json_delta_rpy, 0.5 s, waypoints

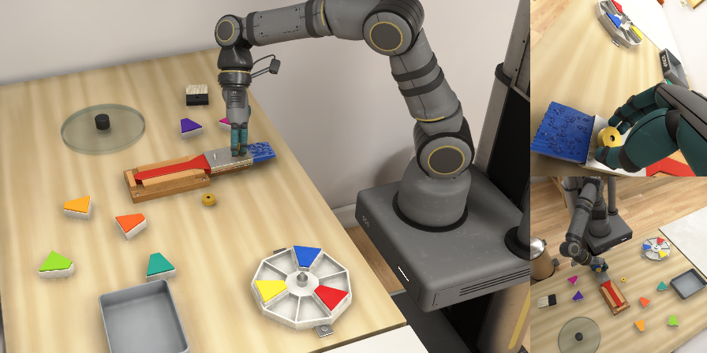R 400 -176 49, 0 -1 -100, 38 92 -1, 26, tips 13 20 105, 18 58 105, 4 59 105. Base. Camera 733 853 843, -27 -73 -63, -94 35 0

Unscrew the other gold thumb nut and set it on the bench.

{"arm": {"position": {"x": -0.9, "y": 0.6, "z": 0.2}, "rotation": {"roll": 0.1, "pitch": -0.4, "yaw": -64.6}, "grip": 0.47, "thumb": {"thumb_x": 0.0, "thumb_y": -6.0, "thumb_z": 0.0}, "index": {"index_x": 0.0, "index_y": 5.8, "index_z": 0.0}, "middle": {"middle_x": 0.0, "middle_y": 5.4, "middle_z": 0.0}}}
